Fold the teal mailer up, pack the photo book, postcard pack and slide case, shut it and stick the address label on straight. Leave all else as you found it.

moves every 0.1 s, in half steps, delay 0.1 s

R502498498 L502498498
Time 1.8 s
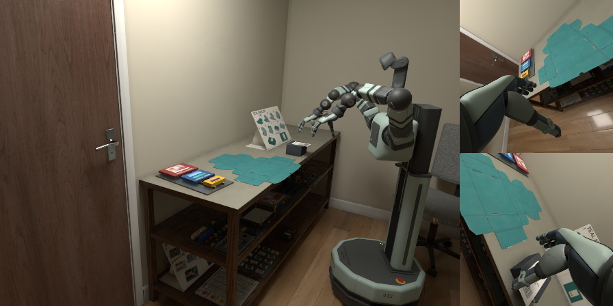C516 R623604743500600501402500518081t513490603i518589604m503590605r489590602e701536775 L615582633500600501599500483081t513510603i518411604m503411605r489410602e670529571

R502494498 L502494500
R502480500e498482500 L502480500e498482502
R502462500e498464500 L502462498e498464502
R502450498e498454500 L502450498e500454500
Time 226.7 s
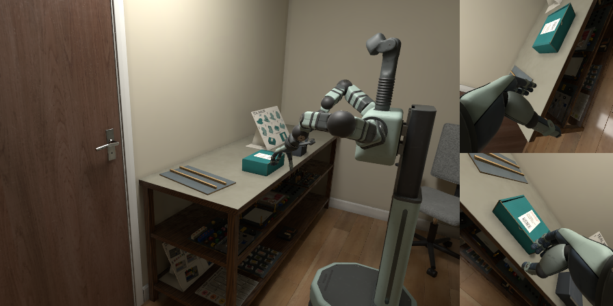C516 R600609680499600501413499549029t513519605i518560605m503561605r489561602e662530709 L558609587500600500559500419081t512511603i518411604m503411605r489410602e589543503

Rt500488500i500511500m500511500r500511500
Rt500488500i500511500m500512500r500512500
Rt500488500i500511500m500512500r500511500
Rt500489499i500509500m500512500r500509500
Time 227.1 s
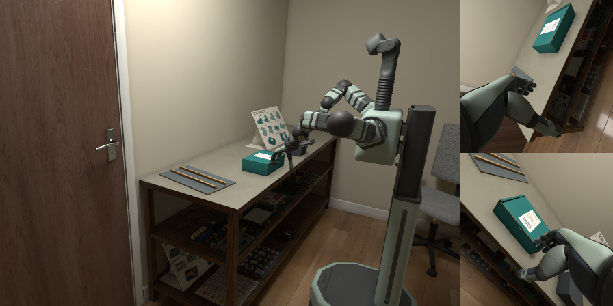C516 R599609680500600500413500549061t512502605i518577605m503576605r489577602e662530709 L558609587500600500559500419081t512511603i518411604m503411605r489410602e589543503

Rt500491498i500508499m501510500r500509500 L503498503
Ri500505499
Rr500504500
hold
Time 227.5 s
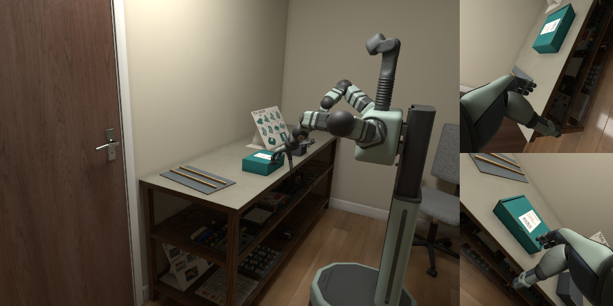C516 R599609680500600500413500549081t512492604i518587605m503588605r489587602e662530709 L558609588501600500559500419081t512511603i518411604m503411605r489410602e589542504

hold
hold
hold
hold
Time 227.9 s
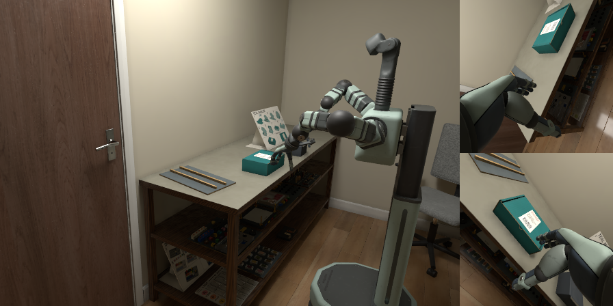C516 R599609680500600500413500548081t512490603i518589604m504590605r489590602e662530709 L558609588501600500559500419081t512511603i518411604m503411605r489410602e589542504

hold
hold
hold
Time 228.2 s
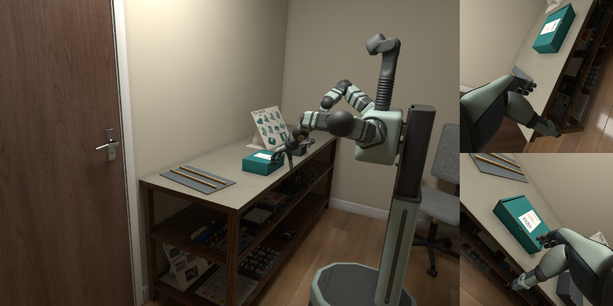C516 R599609680500600500413500548081t512489603i518589604m504590605r489590602e662530709 L558609588501600500559500419081t512511603i518411604m503411605r489410602e589542504

hold
hold
hold
hold
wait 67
done
